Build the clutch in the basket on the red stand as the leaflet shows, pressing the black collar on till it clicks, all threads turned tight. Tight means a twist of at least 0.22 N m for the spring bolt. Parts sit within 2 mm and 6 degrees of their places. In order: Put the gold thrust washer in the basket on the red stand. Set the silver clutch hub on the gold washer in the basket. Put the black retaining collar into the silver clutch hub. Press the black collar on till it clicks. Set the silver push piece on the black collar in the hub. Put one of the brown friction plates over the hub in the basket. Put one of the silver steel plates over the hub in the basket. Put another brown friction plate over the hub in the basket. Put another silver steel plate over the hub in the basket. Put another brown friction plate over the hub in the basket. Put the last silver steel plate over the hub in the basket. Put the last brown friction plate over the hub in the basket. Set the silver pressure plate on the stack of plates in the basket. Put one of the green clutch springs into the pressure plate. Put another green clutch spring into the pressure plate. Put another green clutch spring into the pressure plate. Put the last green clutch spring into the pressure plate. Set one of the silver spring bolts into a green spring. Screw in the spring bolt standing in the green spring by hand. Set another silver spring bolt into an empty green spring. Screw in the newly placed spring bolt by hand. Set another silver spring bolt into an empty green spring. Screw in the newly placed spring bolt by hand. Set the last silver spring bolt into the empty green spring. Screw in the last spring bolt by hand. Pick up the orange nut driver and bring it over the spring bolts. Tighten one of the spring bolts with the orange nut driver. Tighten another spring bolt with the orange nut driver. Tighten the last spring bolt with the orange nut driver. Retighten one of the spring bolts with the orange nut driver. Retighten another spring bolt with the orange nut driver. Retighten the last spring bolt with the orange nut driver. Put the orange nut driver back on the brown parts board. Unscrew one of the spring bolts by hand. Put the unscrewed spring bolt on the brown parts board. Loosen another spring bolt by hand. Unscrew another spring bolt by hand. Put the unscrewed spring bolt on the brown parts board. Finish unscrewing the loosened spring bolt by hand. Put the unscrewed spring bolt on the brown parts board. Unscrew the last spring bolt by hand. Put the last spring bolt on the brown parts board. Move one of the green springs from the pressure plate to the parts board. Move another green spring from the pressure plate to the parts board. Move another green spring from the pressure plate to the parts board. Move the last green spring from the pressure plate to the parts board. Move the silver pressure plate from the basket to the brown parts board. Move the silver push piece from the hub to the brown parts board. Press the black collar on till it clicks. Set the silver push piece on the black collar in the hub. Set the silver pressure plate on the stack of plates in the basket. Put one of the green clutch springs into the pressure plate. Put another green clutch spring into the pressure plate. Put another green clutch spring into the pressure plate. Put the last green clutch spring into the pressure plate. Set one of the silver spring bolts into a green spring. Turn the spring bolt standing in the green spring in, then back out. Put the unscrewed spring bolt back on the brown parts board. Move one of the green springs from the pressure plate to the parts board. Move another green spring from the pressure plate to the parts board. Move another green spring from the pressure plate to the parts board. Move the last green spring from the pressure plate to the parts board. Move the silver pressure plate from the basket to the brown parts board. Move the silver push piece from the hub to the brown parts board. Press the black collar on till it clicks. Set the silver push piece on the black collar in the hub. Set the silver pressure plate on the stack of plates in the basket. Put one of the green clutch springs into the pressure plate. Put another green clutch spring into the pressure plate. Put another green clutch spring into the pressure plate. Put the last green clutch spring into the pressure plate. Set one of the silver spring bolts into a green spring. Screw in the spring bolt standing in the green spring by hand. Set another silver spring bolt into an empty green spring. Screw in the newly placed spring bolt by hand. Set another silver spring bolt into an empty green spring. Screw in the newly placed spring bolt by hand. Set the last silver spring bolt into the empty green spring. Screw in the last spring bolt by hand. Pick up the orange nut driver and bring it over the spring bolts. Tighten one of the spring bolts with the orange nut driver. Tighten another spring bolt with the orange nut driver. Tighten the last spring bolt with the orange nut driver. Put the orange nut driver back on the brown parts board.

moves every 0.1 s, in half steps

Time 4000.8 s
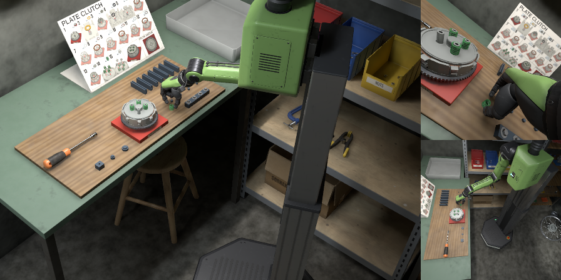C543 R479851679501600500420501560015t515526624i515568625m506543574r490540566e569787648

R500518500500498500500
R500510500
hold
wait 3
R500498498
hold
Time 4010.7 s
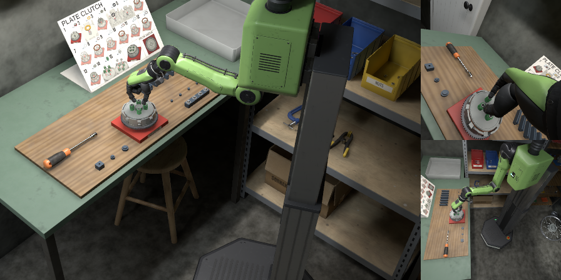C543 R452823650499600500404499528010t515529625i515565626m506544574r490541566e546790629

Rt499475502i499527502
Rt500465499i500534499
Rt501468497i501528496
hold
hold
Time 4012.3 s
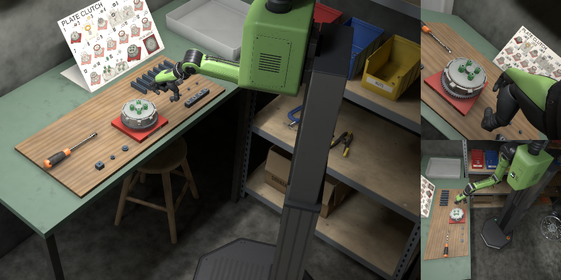C543 R476835669499600500416499554024t517520607i516574608m506544574r490541566e570788644

R584534567500524498500t501510500i502488500
R578530564500522498500i501492500
R571528556500520500500i500494500
R553520543500516500500t500503500i500499500
R536512528500510500500t499496499i500496499m500500499r500500499
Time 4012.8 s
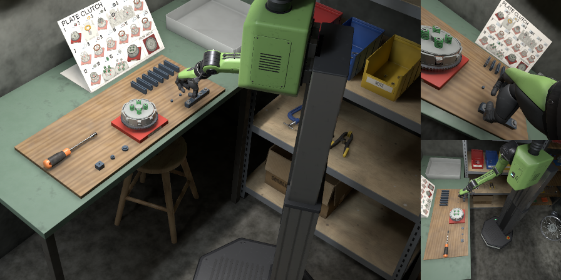C543 R494843684500600500427500568008t518530607i518563608m506544574r490541566e585780656

R515504515t500498499i500498499m500500501r500500501
R504500506500502498500m500500501
Rt500503499i500498499m500500499r500500499
R498498500500500500500t500503500i500500501m500499500r499500500
R500500500t500502500i500498500m500500499r500500499
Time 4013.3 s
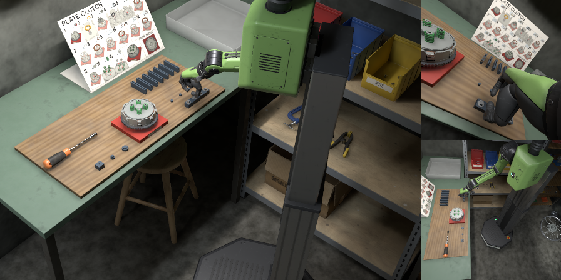C543 R496843686500600500429500570006t517530606i518560607m506544573r490541565e586779658

Rt500502501i500501501m500500501r500500501
Ri500501500
hold
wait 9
R498512498500498500500
R494524496500494500500
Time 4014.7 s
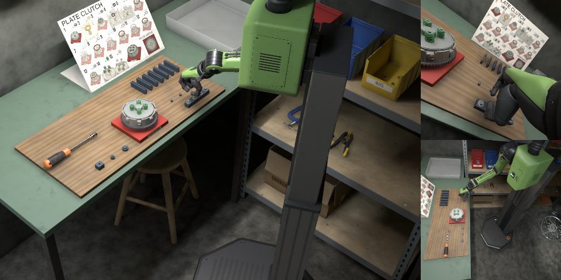C543 R496844686500600500428500570005t517532607i518561608m506543574r490541566e586779658

R492534494500492500500
R492538494500492500500
R496534496500494500500
R498524498500496500500
R500512500
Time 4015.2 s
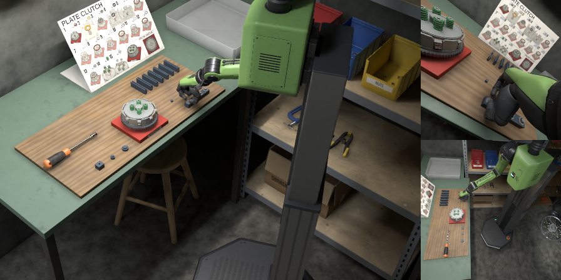C543 R495852685500600500424500565005t517532607i518561608m506543574r490541566e583782654

hold
R500500500
Rt500504500i500496500
Rt500505500i500495500
Ri500495500
Ri501495500
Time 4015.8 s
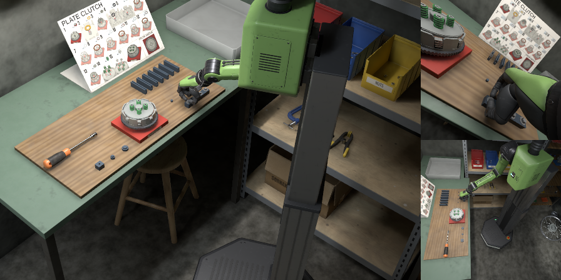C543 R495853685500600500424500565000t517536607i518557608m506543574r490541566e583782654

Rt500497499i500499499
Rt501500498i501497498m500500499r500500499
Rt501503497i501496497m500500497r500500497
Rt501503498
Rt500504498i500495497m500500497r500500497
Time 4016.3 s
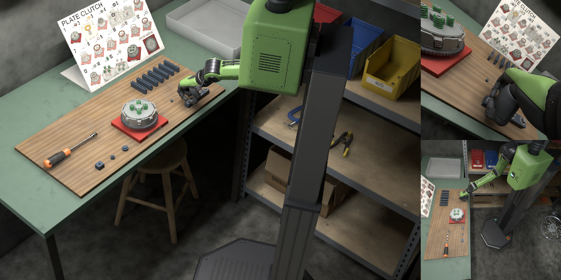C543 R495853685500600500424500565000t518535606i519556608m506544572r490541564e583782654

Rt500505498i501494497m500500497r500500497
Rt500506498m500500497
Rm500500497r500500497
Ri501493497m500500497
Rm500500497r500501497
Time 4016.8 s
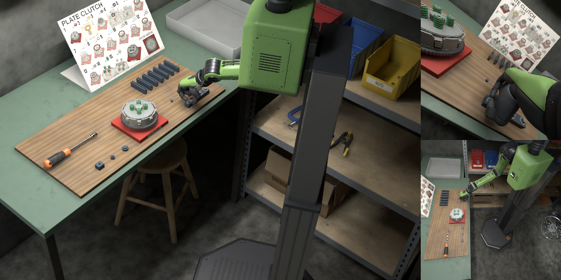C543 R495853685500600500424500565000t518535606i519556608m506544567r490541560e583782654

hold
Rm500500497r500501498
hold
Rm500501498r500501498
R502498500
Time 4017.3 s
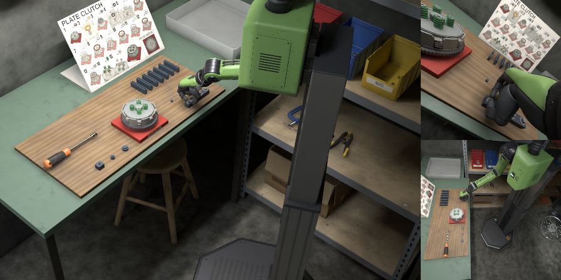C543 R495853685500600500424500565000t517535606i519556608m507544563r490542557e583782654

R502496500t501505498i501494497
R500494500
R500494500i501495497
hold
hold
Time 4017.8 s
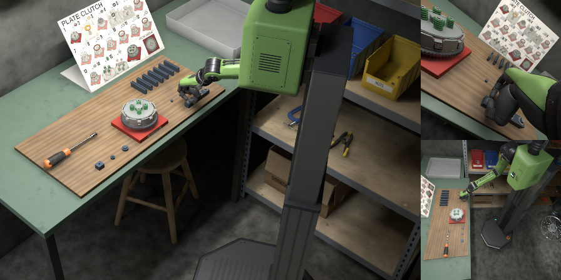C543 R495852685500600500424500565000t518535607i519555608m507545563r490543556e583782654

hold
Rt500505497
hold
hold
R500488498500502500500
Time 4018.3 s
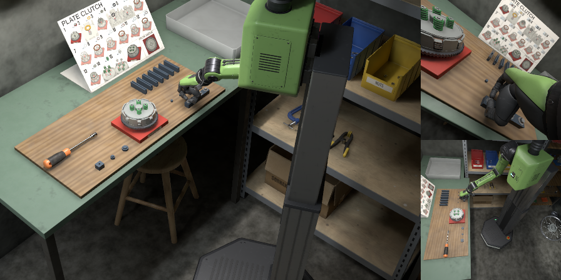C543 R495852685500600500424500565000t518535607i519555608m507545563r490543556e583782654

R498476498500504500500
R490468493
R479466485
R456462468500494498500
R435462454498488498500
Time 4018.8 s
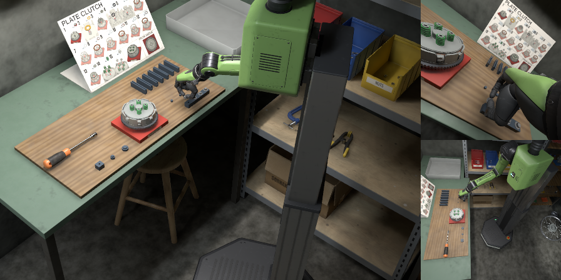C543 R491844682500600500425501566000t517535607i519555608m507545563r490543556e581783654

R419460442498486498500
R412460437496484498500
R410456435496480498500
R414456437496480496500
R419456440494480498500
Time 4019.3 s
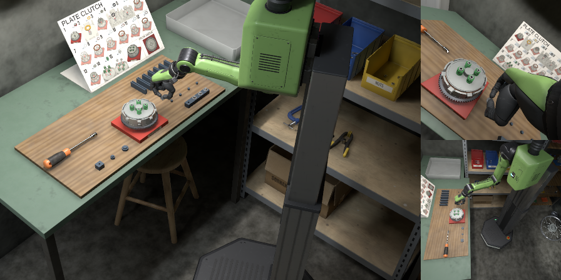C543 R469833667503600497415504553000t517535607i519555608m507545563r490543556e561789642

R427460446494482498500
R444470459496486498500
R462480472496492498500
R483490485498496500500
hold
